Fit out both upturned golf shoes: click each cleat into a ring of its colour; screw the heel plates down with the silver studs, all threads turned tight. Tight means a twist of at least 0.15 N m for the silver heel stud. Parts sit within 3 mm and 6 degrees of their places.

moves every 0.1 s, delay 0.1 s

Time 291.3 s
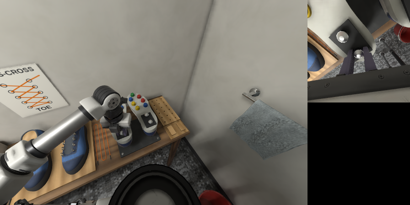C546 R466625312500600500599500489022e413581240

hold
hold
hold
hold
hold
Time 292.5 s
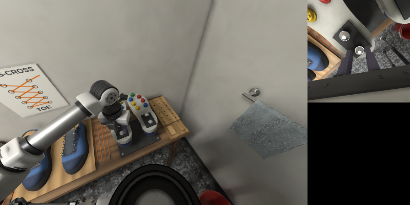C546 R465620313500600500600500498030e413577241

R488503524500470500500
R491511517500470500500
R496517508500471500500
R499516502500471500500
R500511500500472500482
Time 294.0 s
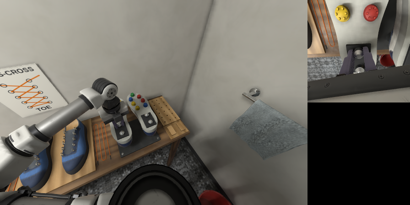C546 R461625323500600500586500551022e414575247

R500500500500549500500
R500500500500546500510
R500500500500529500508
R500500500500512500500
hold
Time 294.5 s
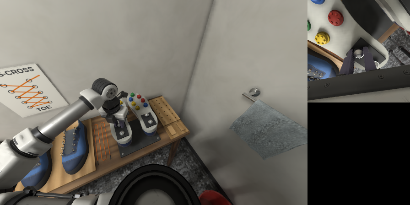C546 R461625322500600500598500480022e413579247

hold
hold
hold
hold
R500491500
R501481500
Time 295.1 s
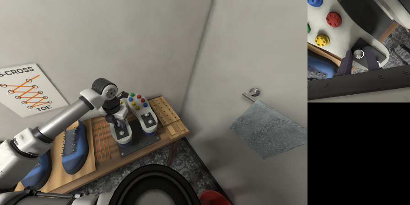C546 R461625323500600500597500475030e413579247

R505471500
R511466501
R522466502
R531469503
R532475503
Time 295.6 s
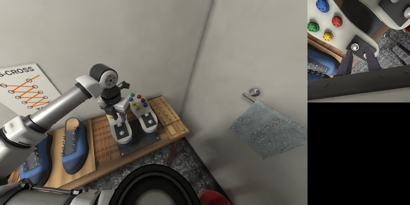C546 R466611323500600500597500476030e414571252

R529480503
R521486502
R514491501
R507496501
hold
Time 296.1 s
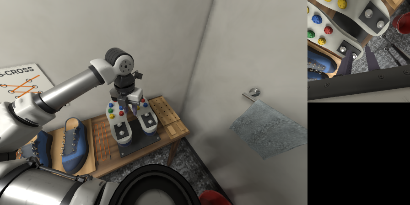C546 R478601324500600500597500475030e417563262

R500500500
hold
hold
hold
hold
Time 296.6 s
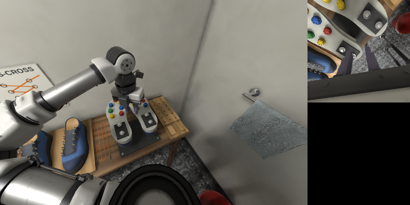C546 R479601324500600500597500475030e417562263

hold
hold
hold
hold
hold
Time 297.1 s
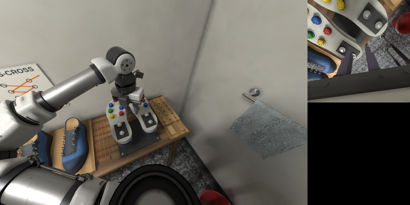C546 R479601324500600500597500475030e417562263

done
